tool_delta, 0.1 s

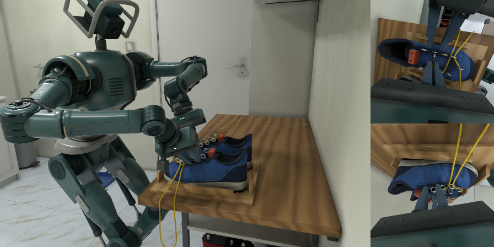R 13 324 781, 46 71 54, -89 38 26, 19. L 25 320 836, 29 89 -35, -88 39 26, 4. Base. Camera 435, -1 27 96, 100 3 0

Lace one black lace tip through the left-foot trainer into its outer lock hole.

R502499505500500500491 L501500505500500499497 B500500500
